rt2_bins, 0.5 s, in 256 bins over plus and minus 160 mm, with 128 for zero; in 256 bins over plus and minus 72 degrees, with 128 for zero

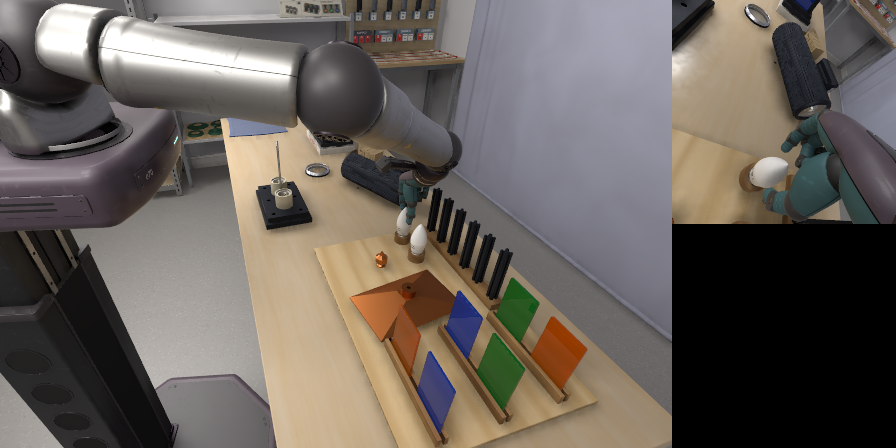R 600 256 95, 0 -1 -100, 0 100 -1, 30, tips 15 16 124, 15 78 125, 6 44 74, -10 40 66, -21 39 60. Base. Camera 367 -487 578, 7 82 -56, 100 -8 1

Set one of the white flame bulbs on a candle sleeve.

0 128 128 120 128 128 128 179 128 130 128 128 126 128 128 128 128 128 128 128 128 128 128 128 128 128
